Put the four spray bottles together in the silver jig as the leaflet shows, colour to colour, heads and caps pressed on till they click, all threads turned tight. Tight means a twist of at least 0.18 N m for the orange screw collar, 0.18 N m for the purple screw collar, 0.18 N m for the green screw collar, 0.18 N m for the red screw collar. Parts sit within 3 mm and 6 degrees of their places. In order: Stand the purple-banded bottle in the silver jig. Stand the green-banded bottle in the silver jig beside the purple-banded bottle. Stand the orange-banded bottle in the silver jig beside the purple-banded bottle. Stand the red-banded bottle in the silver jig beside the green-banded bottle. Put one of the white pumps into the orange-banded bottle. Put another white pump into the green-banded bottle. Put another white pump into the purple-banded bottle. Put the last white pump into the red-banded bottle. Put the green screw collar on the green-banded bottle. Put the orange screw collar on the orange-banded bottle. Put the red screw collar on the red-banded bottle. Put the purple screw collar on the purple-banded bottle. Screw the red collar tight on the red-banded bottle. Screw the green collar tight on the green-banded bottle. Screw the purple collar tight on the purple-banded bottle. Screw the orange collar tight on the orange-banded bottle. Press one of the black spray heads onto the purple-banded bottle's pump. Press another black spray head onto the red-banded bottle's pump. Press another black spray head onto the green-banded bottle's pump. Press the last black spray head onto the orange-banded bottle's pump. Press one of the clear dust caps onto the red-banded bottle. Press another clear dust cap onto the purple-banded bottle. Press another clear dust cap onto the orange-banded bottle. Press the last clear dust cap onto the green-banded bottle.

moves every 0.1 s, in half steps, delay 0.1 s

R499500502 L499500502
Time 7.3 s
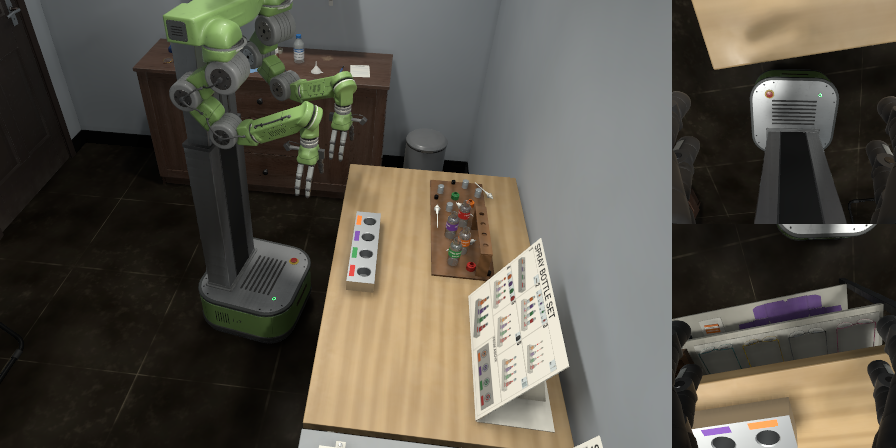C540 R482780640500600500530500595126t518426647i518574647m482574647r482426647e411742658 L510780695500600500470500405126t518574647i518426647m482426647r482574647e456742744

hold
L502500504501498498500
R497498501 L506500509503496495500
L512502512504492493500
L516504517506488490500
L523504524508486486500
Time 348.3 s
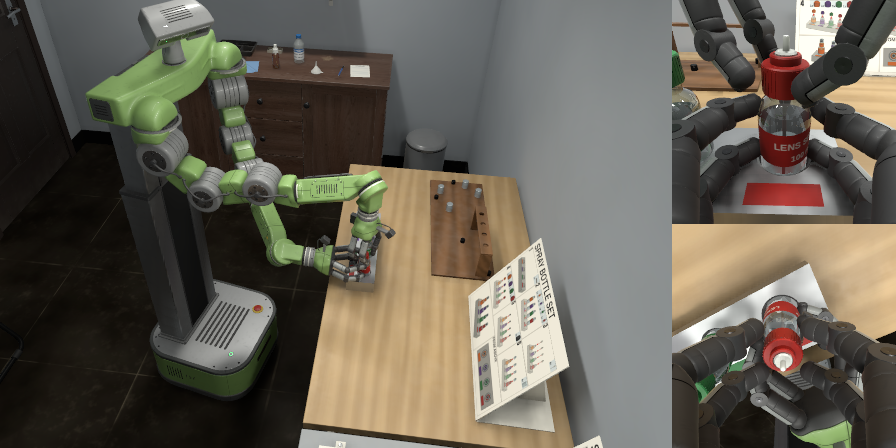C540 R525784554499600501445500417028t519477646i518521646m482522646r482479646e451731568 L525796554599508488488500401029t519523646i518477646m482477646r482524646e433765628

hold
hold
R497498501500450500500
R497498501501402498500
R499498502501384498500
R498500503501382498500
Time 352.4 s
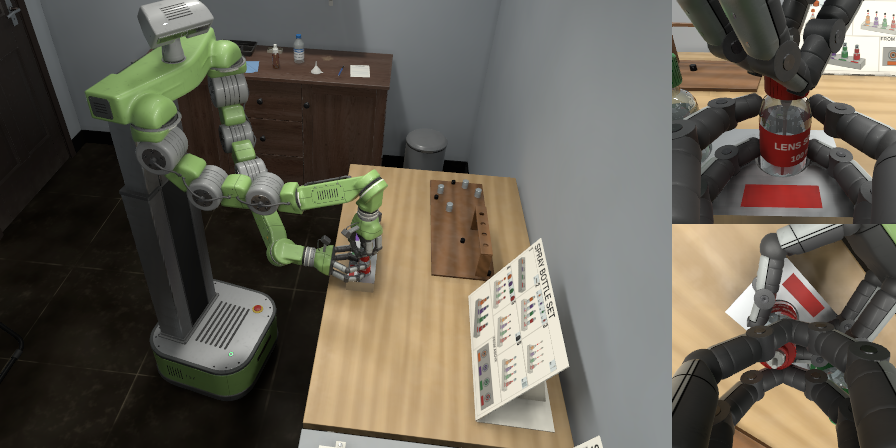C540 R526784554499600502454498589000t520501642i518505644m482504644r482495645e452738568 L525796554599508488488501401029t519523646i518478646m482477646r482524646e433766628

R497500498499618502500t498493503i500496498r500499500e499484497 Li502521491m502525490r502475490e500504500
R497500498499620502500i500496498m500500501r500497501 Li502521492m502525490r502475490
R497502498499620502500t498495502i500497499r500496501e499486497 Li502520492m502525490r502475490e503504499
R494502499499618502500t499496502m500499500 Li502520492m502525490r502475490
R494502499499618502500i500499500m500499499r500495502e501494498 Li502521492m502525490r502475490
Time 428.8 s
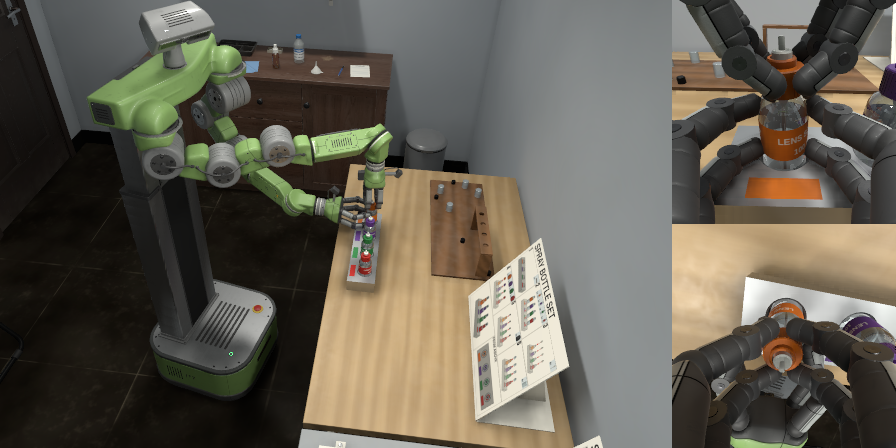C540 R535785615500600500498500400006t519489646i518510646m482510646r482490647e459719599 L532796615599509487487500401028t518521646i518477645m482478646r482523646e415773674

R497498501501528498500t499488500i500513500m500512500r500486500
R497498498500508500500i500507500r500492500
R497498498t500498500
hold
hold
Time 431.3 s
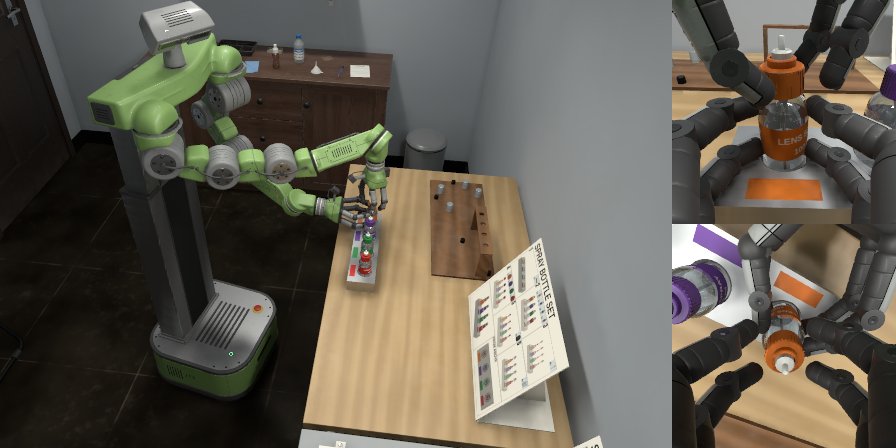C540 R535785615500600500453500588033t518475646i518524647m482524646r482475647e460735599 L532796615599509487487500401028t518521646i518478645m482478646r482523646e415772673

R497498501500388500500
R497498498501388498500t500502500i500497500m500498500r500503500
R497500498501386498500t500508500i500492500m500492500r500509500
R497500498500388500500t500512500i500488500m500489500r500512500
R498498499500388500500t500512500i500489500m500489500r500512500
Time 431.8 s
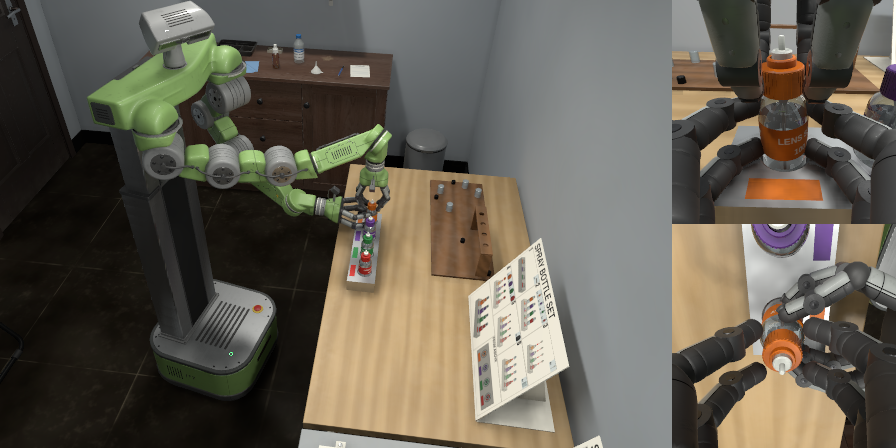C540 R535785615500600500400500490019t518482647i518518647m482518646r482482647e460737599 L532796615599509487487500401028t518521646i518478645m482478646r482523646e415772673

R497498501500394500500t500504499i500493498m500493498r500507498
R496498500500432500500t500515493i500477489m500478490r500523489
R496498500500474500500t500523487i500466479m500467480r500535478
R497498498t500526484i500464475m500465476r500537474
R498496499501510498500r500535475
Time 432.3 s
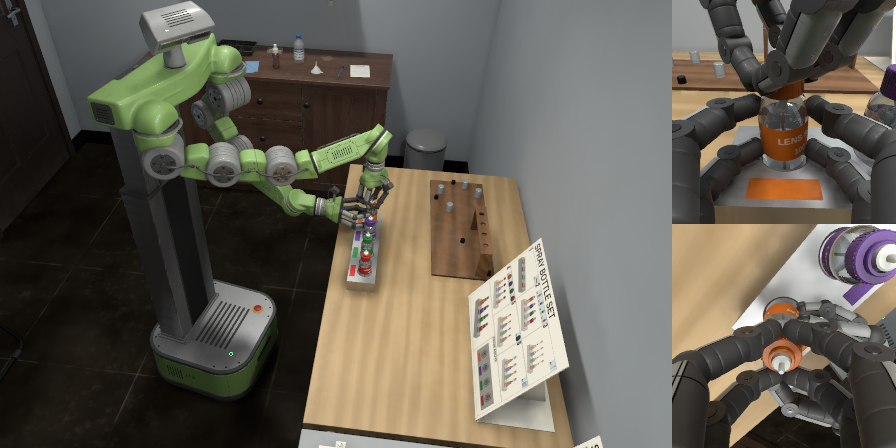C540 R535786615500600500419499442000t520496642i518506644m482503642r482493644e460737599 L532796615599509488488500401028t518521646i518478645m482478646r482523646e415773673

R497494501501546498500t499516490i500469479m500474482r500531479
R497494501500582500500t499511495i500471482m500478486r500527484
R497496501500598500500t498509496i500473484m500480488r500525486
R498496499501602498500t498489507i500504502m500509505r500494504
R497496498501602498500t498494504i500494498m500499501r500503500 Lt500485494i500524490r500473488
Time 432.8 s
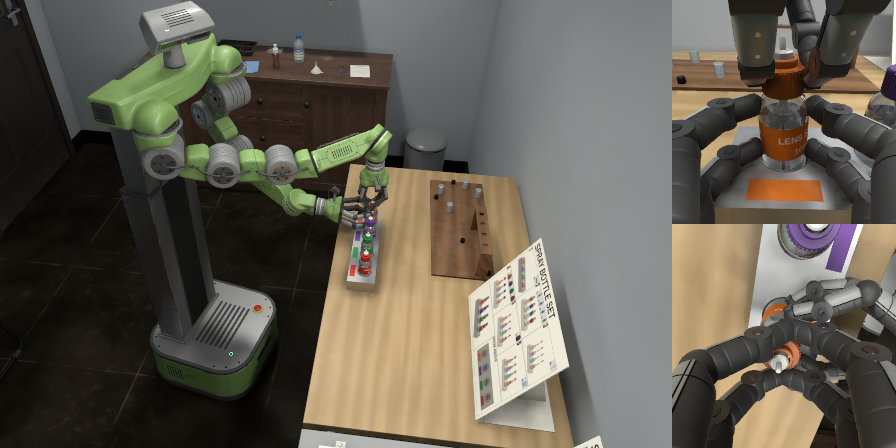C540 R535785615500600499400500509000t520500641i518508646m482503643r482497644e460736599 L532796615599509487487500401027t518521646i518478646m482478646r482523646e415772673

R497498498500602500500t498501501i500484493m500490496r500511495
R498500496502602501500t498503499m500489495r500510495
R498500496502602501500t498502500i500488495m500492497r500506497
R496502495500602500500t498500500i500491496m500495498r500503498
R496502495498600499500t498499501i500493497m500497499r500501500 Li500522491
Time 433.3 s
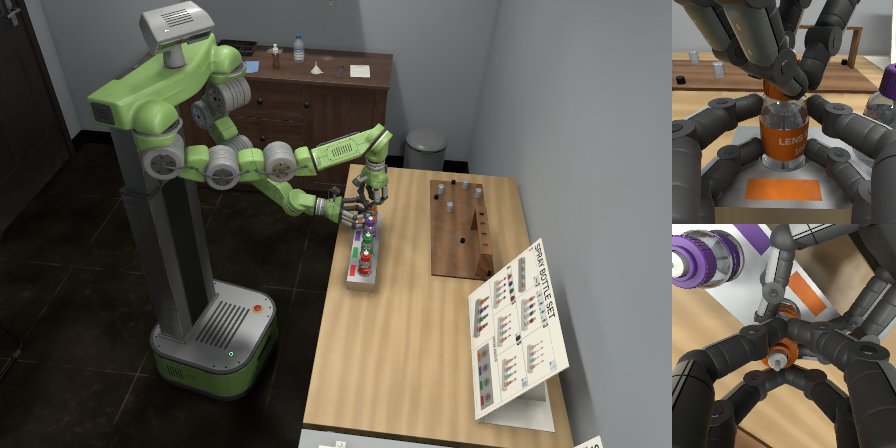C540 R535785616500600500450500587000t520496644i518508647m482504645r482497644e460733599 L532796615599509487487501401027t519521646i518479645m482478646r482523646e415772673

R495500497500600500500t498498501i500495498m500499500r500499500
R496502495500594500500i500496498m500499500r500498501
R496502495500560500500t498498501i500497499m500499500r500497501
Ri500500499m500500499r500495502
R496502495499504502500t499499501i500501500m500500499r500494502
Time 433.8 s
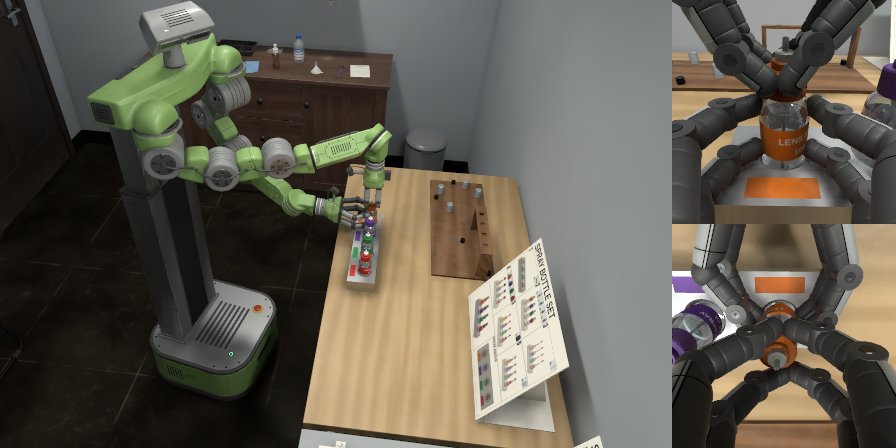C540 R535785616501600500512500599000t520493645i518507646m482509647r482498644e459730599 L532796615599508487487501401027t519521645i518479645m482478646r482522646e414773674

hold
Rt499499501i500501500
R495502497500506500500i500501500m500498499r500494502
R493502496500538500500i500499499m500496499r500496502
R494502494500572500500i500498500
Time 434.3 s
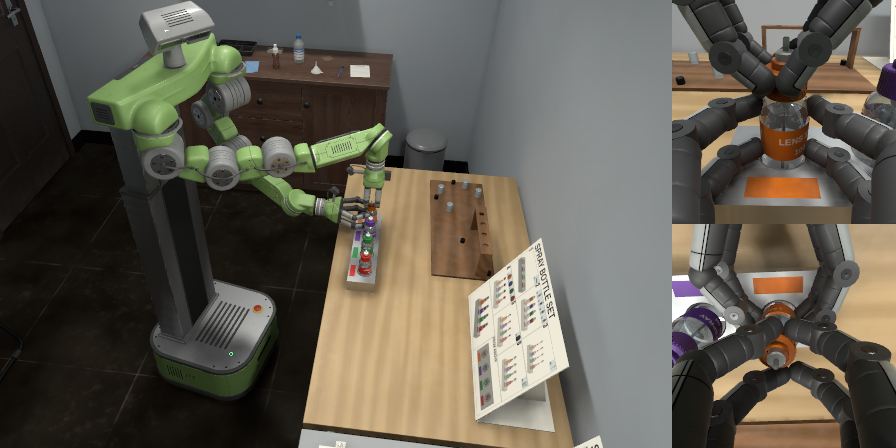C540 R535785616500600500518500598000t520492646i518508646m482510647r482497644e460729599 L532796615599508487487501401027t519521645i518479645m482478646r482522646e414773674

R496502495500588500500e499498497
R495502497500586500500r500494503
R495504497499554502500
R495504497499520502500
hold
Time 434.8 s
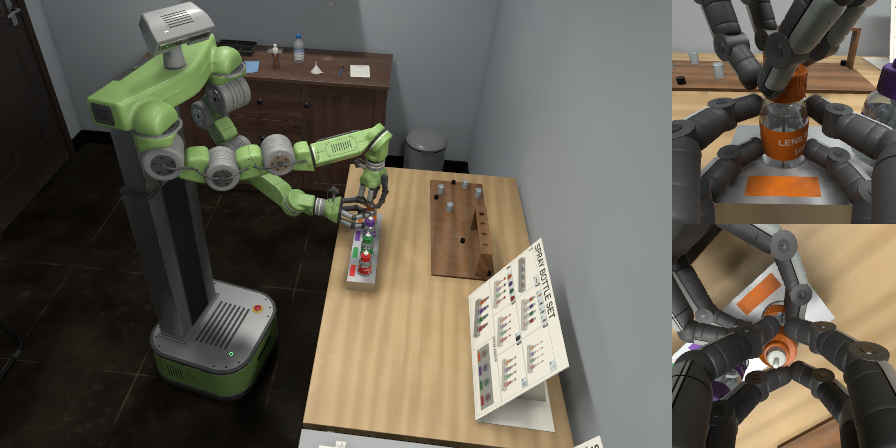C540 R535785615500600500573500568002t520490647i518508647m482511647r482499644e459726599 L532796615599508487487500401027t519521645i518478645m482478646r482522646e414773674

hold
R489504498502538501500e497520498 Le505498496
R487504499502576501500e492518497
R488504500499590502500e494510499
R490504501499592502500e497502501
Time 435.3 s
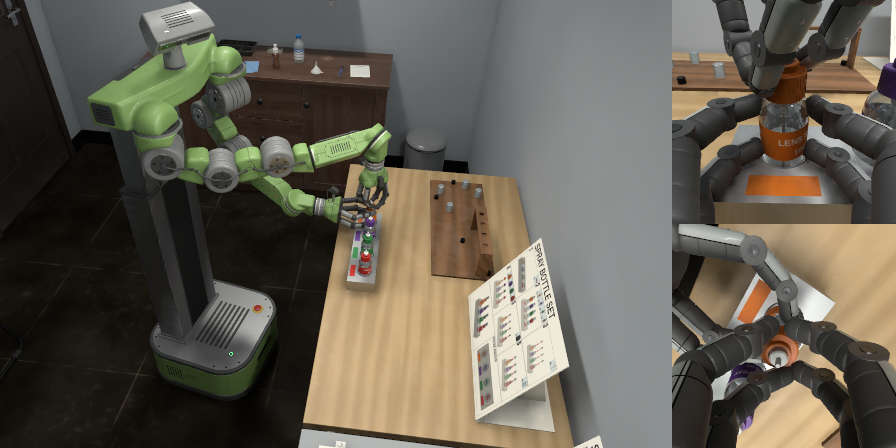C540 R534784615501600500596499529003t520490647i518509647m482512648r482500643e459729599 L532796615599508487487500401027t519521645i518478645m482478646r482522646e414773674

R492506502502592501500i500498499e500502500
R493504500502592501500e498502499 Lm500525489
R493506500501592503500t499502498i500501499m500495498r500487505e498502499
R493506500501588503500t499503499i500499500m500492498r500488506e500506500
R494506501500556500500t499502499i500502500m500494498r500486506
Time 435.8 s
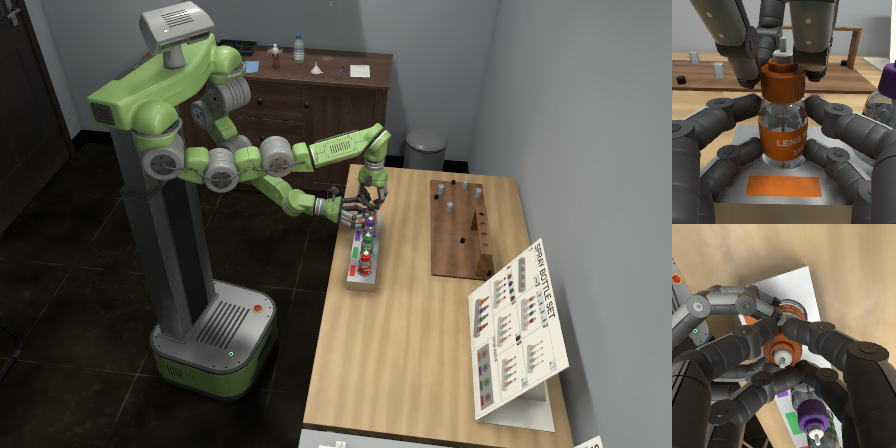C540 R534784615500600500584500446002t519488647i518507646m482515649r482505640e459729599 L532796615599508487487500401027t519520645i518477645m482478646r482521646e414773674

Rt500503499i500499500m500491497r500488506
Lt500487497i500524491m500526489r500475490
hold
R498498499500500500500
hold
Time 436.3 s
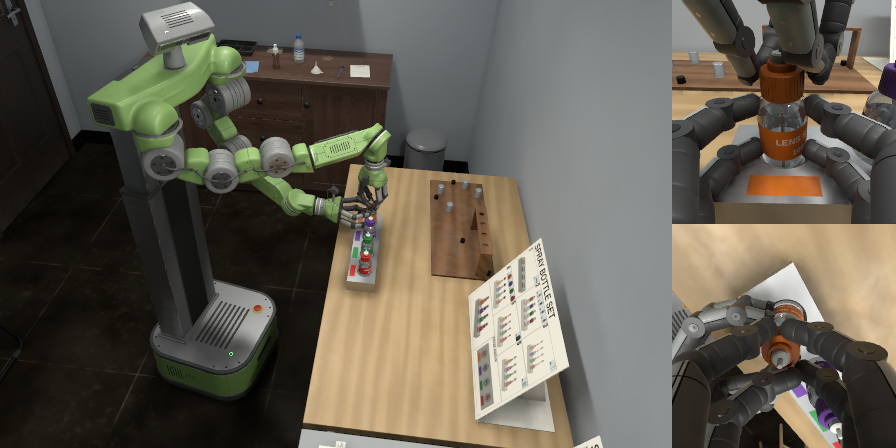C540 R535784615501600500580499440002t519488647i518505646m482515649r482505640e459729599 L532796615599508487487500401027t519520645i518477645m482478646r482521645e414773674

R496500500
hold
R497498498500500500500
hold
hold
hold
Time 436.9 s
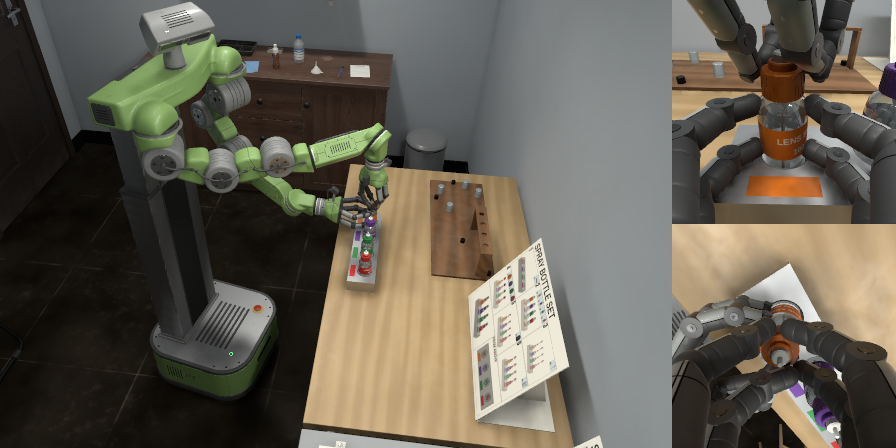C540 R535784615502600500579499439002t519489647i518507646m482512648r482500642e459729599 L532796615599508487487500401027t519520646i518478645m482478646r482522646e414773674

Rt499501499i500502499m500498498r500491504
hold
R494506501t499500500i500503500m500499499r500491504
R492508502501500503500t500494500i500508501m500505500r500485504
R490510501t500487500i500514501m500512500r500479504
R492510502501498503500t500485500i500515501m500515500r500477504
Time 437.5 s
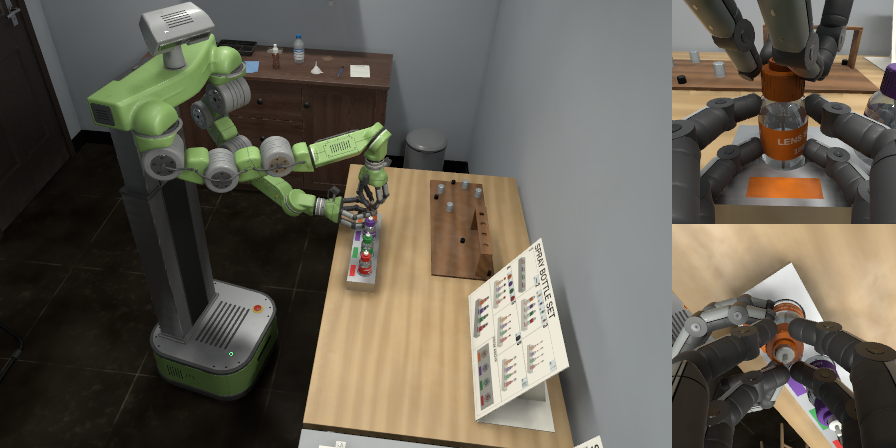C540 R534784615501600500579499439016t518483647i518515646m482515647r482487646e459729599 L532796615599509487487500401027t519521646i518478645m482478646r482522646e415773673

Rt500490500i500514500m500511500 Lt499485494
R497498498
Ri500503500
hold
R498500499500482500500i500499500
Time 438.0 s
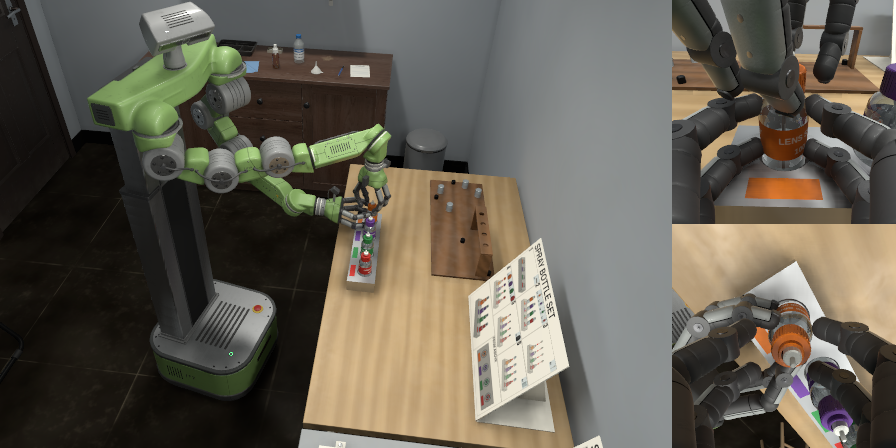C540 R534785615500600500580500440039t518473647i518528647m482526647r482474647e459729599 L532796615599509487487500401027t519521646i518478645m482478646r482522646e415773673

R498500499500442500500
R496498500500412500500i500499500
R496498500500402500500
R497500498500402500500
R498500499502402501500
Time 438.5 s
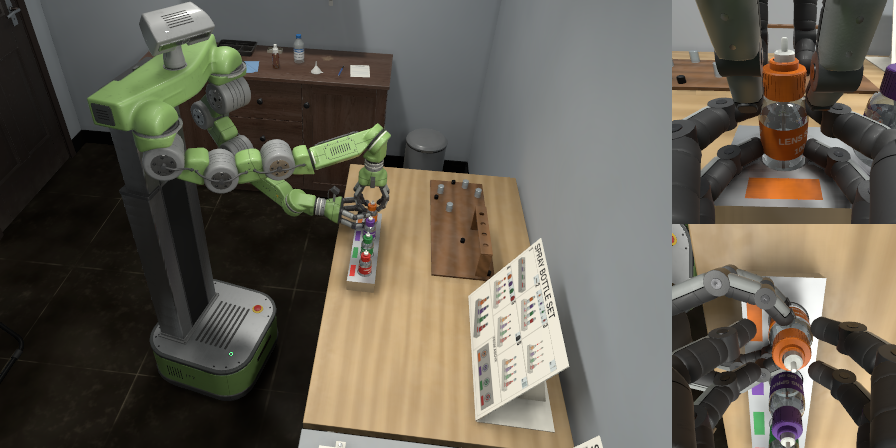C540 R534785615500600500599500511038t518473647i518527647m482526647r482474647e459732599 L532796615599509487487500401027t519521646i518478645m482478646r482522646e415773673

R498498499500402500500e506518499 Le501498498
R498498499500402500500
R496498500500420500500
R497496498500458500500
hold
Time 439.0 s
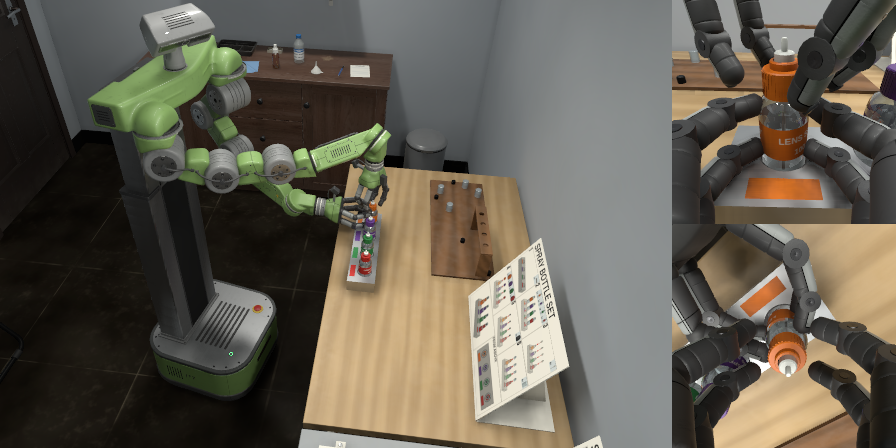C540 R534785615500600500567500574037t518473647i518527647m482526647r482474647e459735599 L532796615599509487487500401027t519521646i518478645m482478646r482522646e415772673

hold
hold
R500500500t500502499i500498499m500497499r500503499
R503500502t500508498i500489497m500489497r500512497
R502498501t500505500i500495500m500495500r500506500
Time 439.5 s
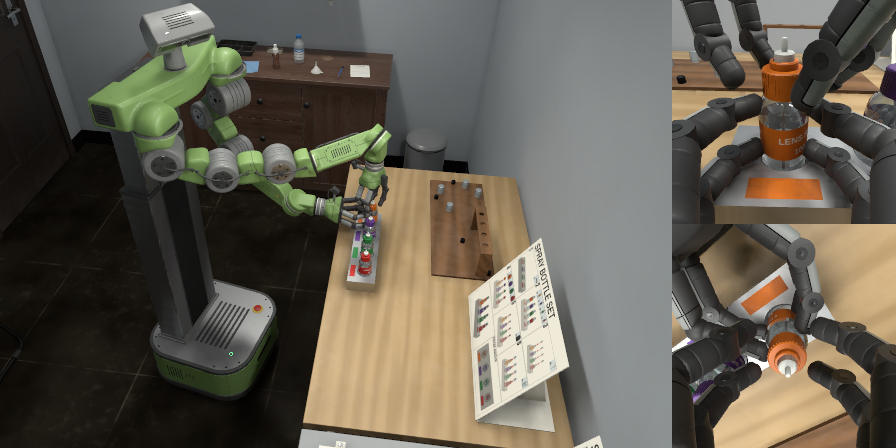C540 R534785615500600500566501575035t518475646i518526646m482525646r482475647e460735599 L532796615599509487487500401027t519521646i518478645m482478646r482522646e415772673

Rt500508501i500492501m500492501r500508501
R498498499t500509501i500491501m500491501r500509501
Rt500506499i500495499m500495499r500505498
Rt500515493i500477490m500477490r500524489
Rt500525486i500464478m500463477r500538476
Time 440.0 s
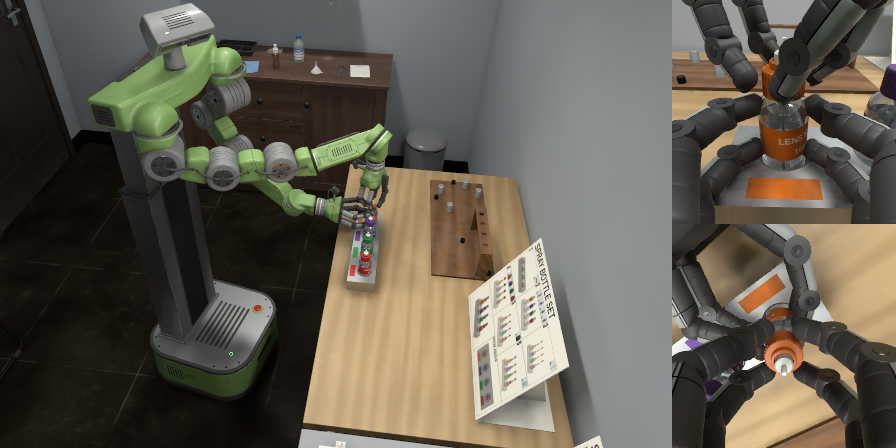C540 R535785615500600499566501575005t518489644i518510644m482512645r482487645e460734599 L532796615599509488487500401026t519520646i518478645m482478646r482522646e415772673

Rt500528482i500460471m500457468r500544468
R496496500501504498500t500521486i500468476
R496498500501532498500t499520487i500469477m500461470r500543468
R496500500502564501500t498522487i500469479m500464473r500539471
R494500501502578501500i500470479
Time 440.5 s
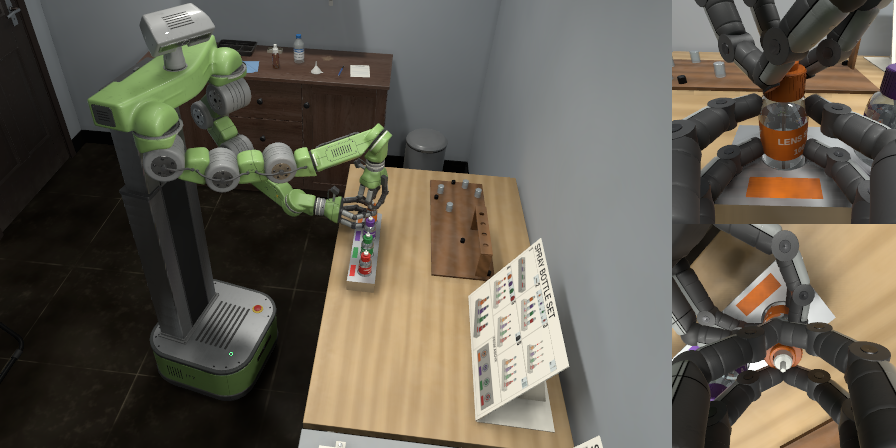C540 R535785615500600500582500557000t520495642i518502640m482506644r482494645e460733599 L532796615599509487487500401027t519520645i518477646m482477647r482521645e414772674

R496500502502580501500i500471481m500465474r500537472e500492500 Lt500487495i500525490m500528487r500477491e504498498
R494500501502582501500t499521487i500473483m500466476r500535474 Lt500489496i500528488m500531486r500480493
R493500503502584501500t499520489i500475486m500468479r500532477 Lt500494499i500522492m500524490r500486496
R495500504502584501500t499519490i500477487m500470481r500530479 Lt500497500i500513496m500513496r500491499
R495502504503576502500t499518491i500479489m500472483r500528481 Lt500502502i500504499m500505499r500498502
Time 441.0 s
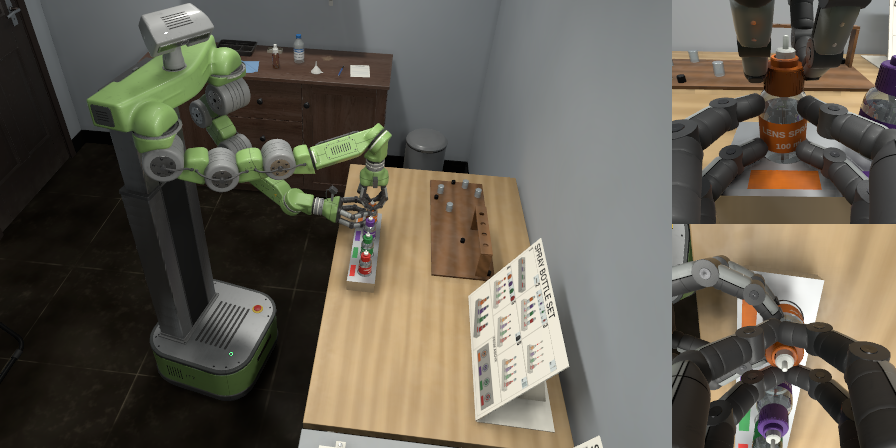C540 R535785615501600499599499487000t520493644i518502641m482507645r482495646e460730599 L530796615599509487486500401020t519515644i518479646m482481645r482516642e413772674

R495502504503550502500t499516491i500481490m500474484r500526482
Rt499514493i500483492m500476487r500523485 Lr500502503
Rt499512494i500486494m500479489r500519488 Lt500502500i500505498
Rt499511495i500488495m500481490r500517489
R500500500500500500500t499510496i500490497m500483492r500515491 L500500500500500500500
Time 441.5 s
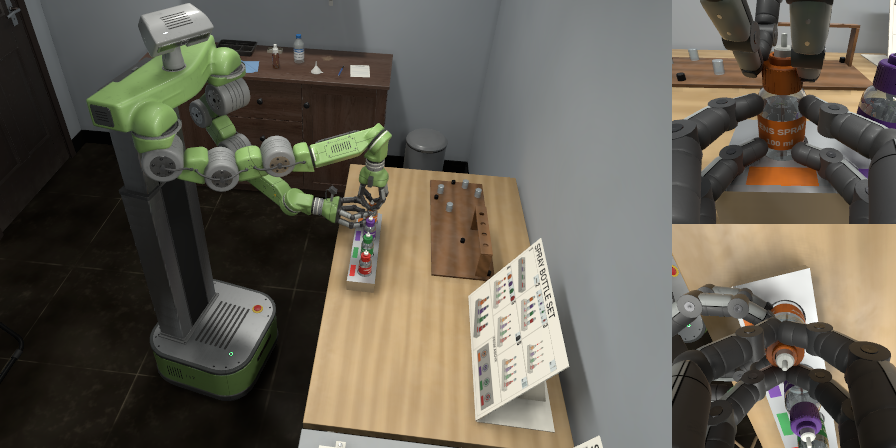C540 R535785615501600499594499467000t520493644i518503641m482507645r482495646e460728599 L530796615599510487487500401024t519518645i518478646m482480646r482514641e414771674

hold
Lt500498500i500506499m500505499r500499502
Rt499511495i500489496m500483491
Lr500496500
R498498499500500500500 L498498499500500500500
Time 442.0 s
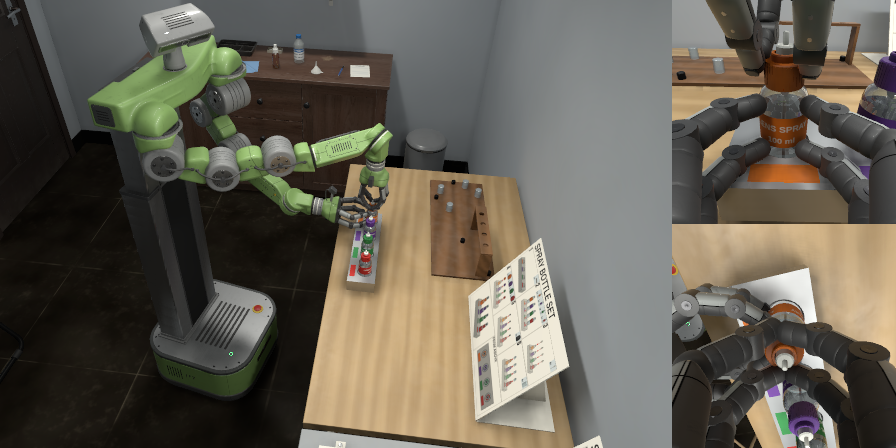C540 R535785615500600499594499467000t519492645i518502641m482507645r482494646e460728599 L530797615599510487486500401022t519518645i518480646m482482646r482517645e413771675

hold
Rt499510495i500490496
Ri500491496
R497498498500500500500t499509495 L498498499
Ri500492496
Rt499508495m500484491
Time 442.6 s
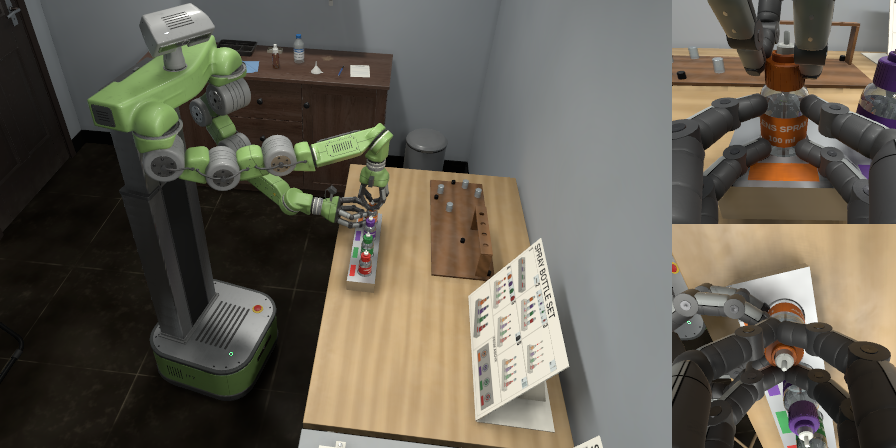C540 R535785615499600498594500467000t519492645i518502641m482507645r482494646e460727599 L529797615599510487486500401022t519518645i518481646m482483645r482517645e413771675

hold
Rt499507496i500493497r500515491
Rt499502497i500499499m500490494r500509493 Lt500501500i500501499m500500499r500500499
Rt499489501i500515504m500506499r500493498 Lt500509501i500493501m500491501r500509501
R497498501t499478503i500528506m500520502r500480501 Lt500515501i500486501m500484501r500516501
Rt500478503i500531506m500522502r500477502 Lt500514501i500486501m500484501r500517501
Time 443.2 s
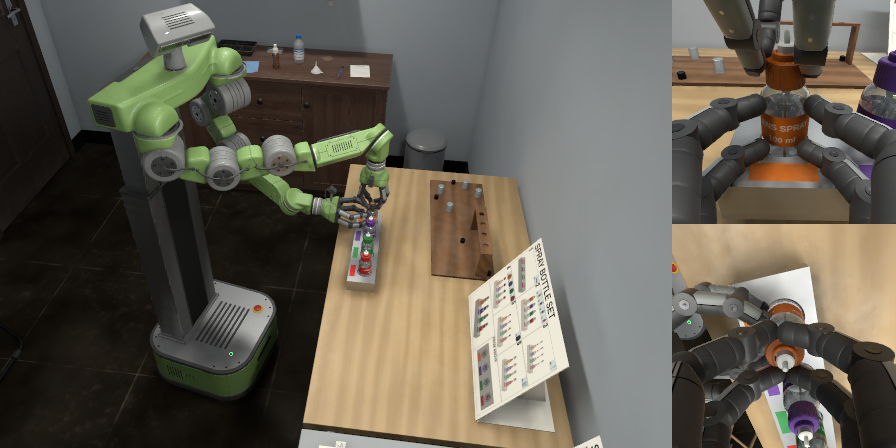C540 R535784615500600499594500467013t518481645i518510642m482514645r482488645e460727599 L530797615599510487486500401036t519527646i518475646m482476646r482524646e413771675

Rt500487501i500527505m500519501 Lm500487501r500514501
Rt500496500i500511501m500509500r500492500 Lm500494500r500510500
Rt500501500i500501500m500502500r500498500 Lm500497500r500507500
Ri500496500m500498500
Rt500502500i500496500
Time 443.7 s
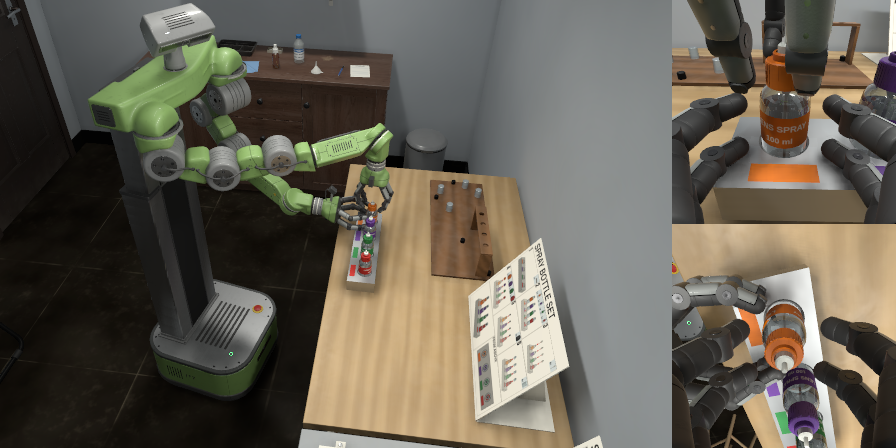C540 R535785615500600498594500467047t518469647i518533647m482530646r482471646e460728599 L530797615599510487487500401053t519534646i518466646m482465646r482539646e413771675

Ri500497500 Lm500501500r500500501
Rt500501500i500498500r500501500 Lr500499501
Rt500501500 Lr500498500
R496490500503502499500 L496498500r500497500
R493480503i500499500e498500499 L493496500499498497500r500497500e500498500
R493464503503502499500t500501500i500499500e502494501 L476492501r500497500
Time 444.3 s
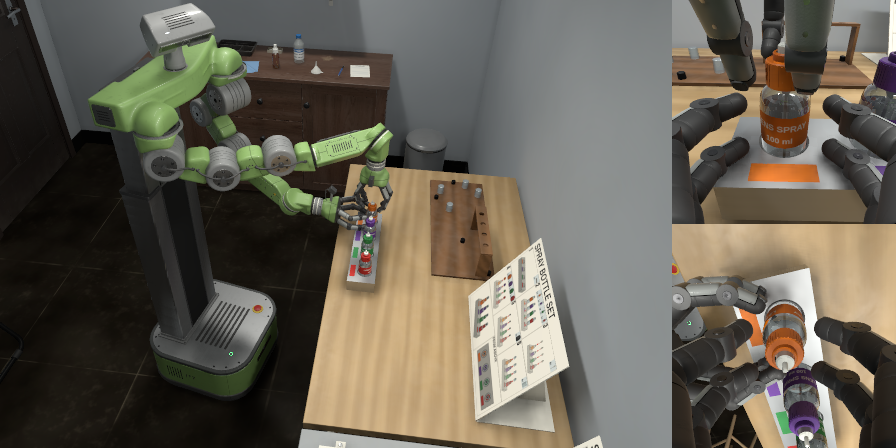C540 R535783615500600499594500466042t518471647i518529647m482529646r482472646e460728599 L529797616599510487487500401053t519535646i518466646m482466646r482537647e413771675

R494450499 L453490504498498499500t500502500i500497500m500498500r500499500
R478450470496494500500i500499500 L459478512479494499500t500508500i500492500m500492500r500506500
R460462435491486499500 L482466522454486502500i500491500m500492500r500507500
R448472409491480499500 L504450528432480503500i500494500
R444476397488478500500 L519440530418476503500m500497500
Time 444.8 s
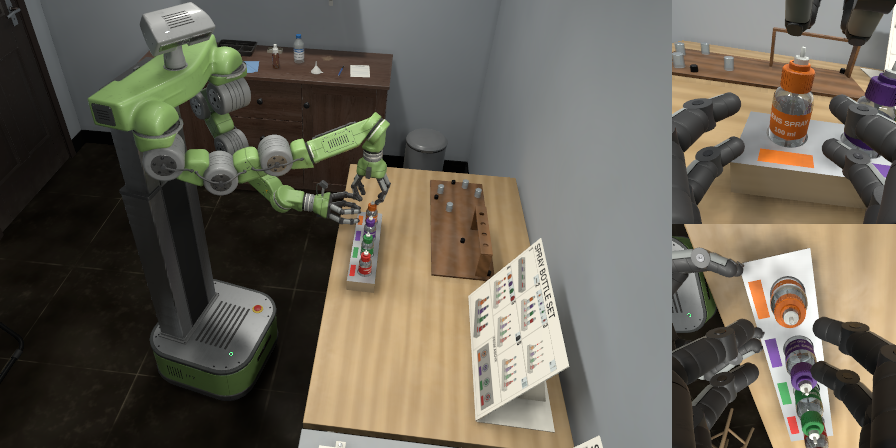C540 R531773609501600497596498471040t518472646i518528647m482529646r482472646e456727596 L522792619599508491492483402065t519541647i518460647m482460647r482540647e409769679

R441480393487478502500e454528460 L524436534412472505500
R440480395487478502500 L526434535411472504500
R440480395486478500500 L525436536412472502500
R441480398486478500500e446504462 L526438537412472502500
R439484397487478502500e448506463 L525442536411472499500
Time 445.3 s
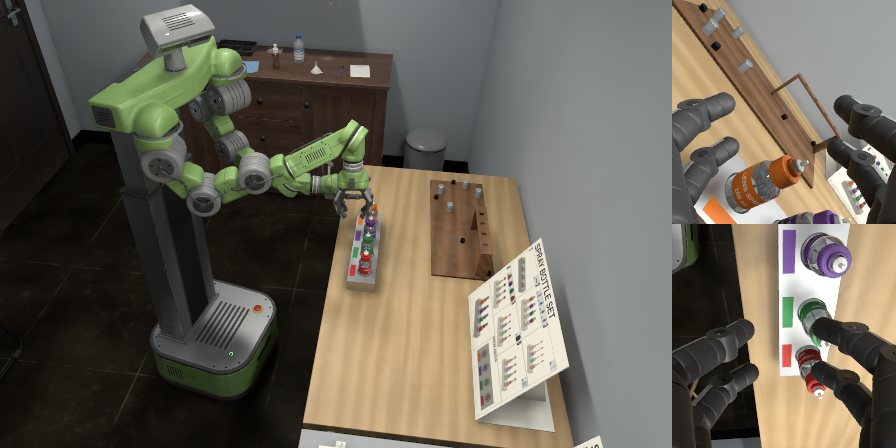C540 R515767578506599486600493494040t518472646i518528647m482528646r482472646e438735583 L530774630599512509515413454069t519542646i518458646m482457647r482542647e412769676

R440486395487476502500 L525446536412472497500
R441490393486476500500 L525450536413472496500
R441488393486478500500 L527450536413470493500
R440492395486478500500 L526456537414470491500
R440492395487478499500 L523460538414470491500
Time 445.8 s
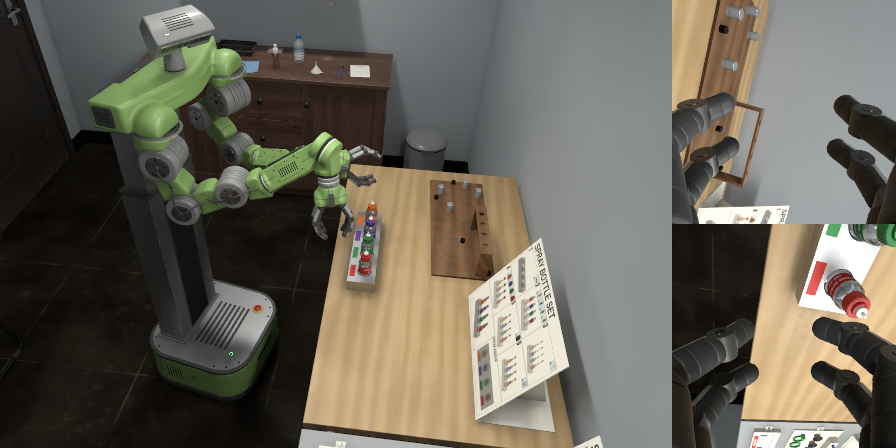C540 R499763549512596476598492516040t518472646i518528647m482528646r482472646e425743574 L538761640596521521512408538069t519542646i518458646m482457647r482542647e419769671

R440494395487478499500 L523462538413468489500
R440496395486478500500 L526464537414466487500
R440498395486478500500 L526470537414466487500
R440500395488478500500 L525472539414466487500
R441502398488478500500 L525476539415466485500
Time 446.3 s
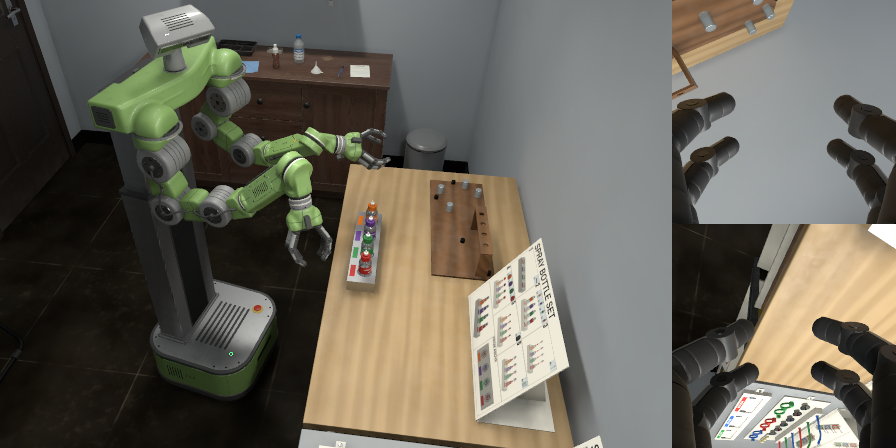C540 R484762521519593469592493538040t518472646i518528647m482528646r482472646e417754564 L545752650591531528483467593069t519542646i518458646m482457647r482542647e428766667

R441502398487478499500 L525478539416464483500
R441502398485478498500e468520464 L525484539416464483500
R443504399487478499500e461508469 L526486542416464483500
R445504410487480499500e471512468 L526490542417464482500
R455504425489484498500 L524496541417462482500
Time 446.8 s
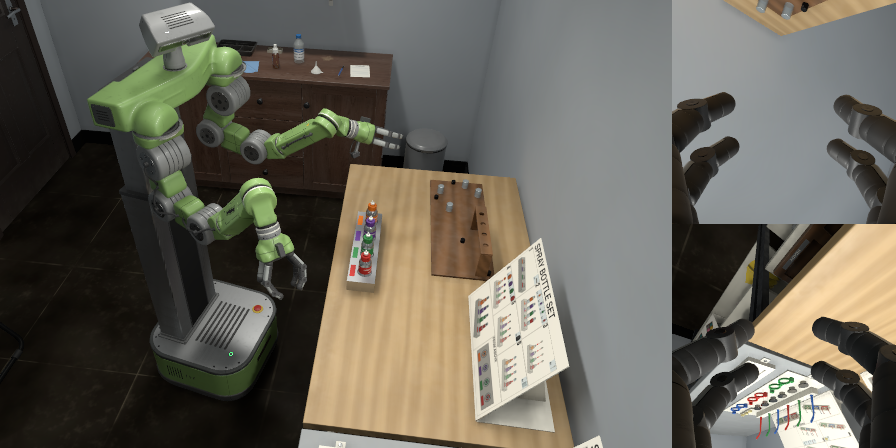C540 R468763492528589464582497557040t518472646i518528647m482528646r482472646e409760553 L553747661587541529454545577069t519542646i518458646m482457647r482542647e437762666

R470500446491488499500 L526498542417460482500
R481500467494492499500 L529500541418460480500
R490500486 L528506543418462480500
L525508544417462482500
R498498503 L525512544417460482500
